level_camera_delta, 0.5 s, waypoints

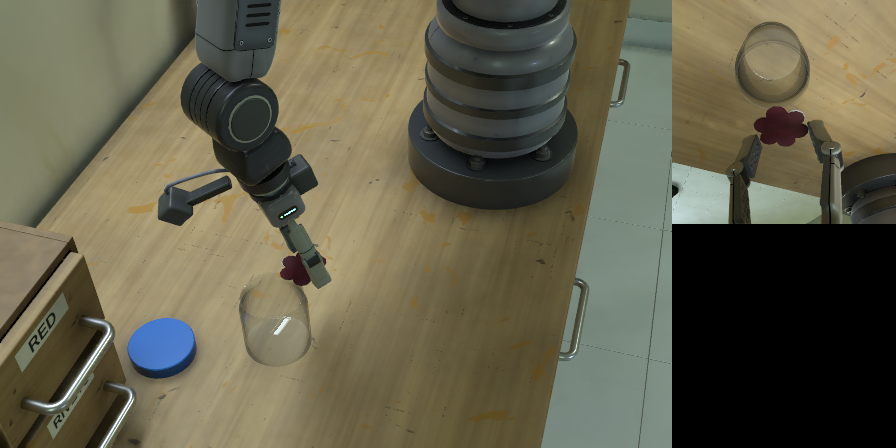R -58 603 604, 23 97 11, -45 0 89, 43. Camera 713, -3 68 73, 100 5 0

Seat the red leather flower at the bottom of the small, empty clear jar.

R457506505500498501492
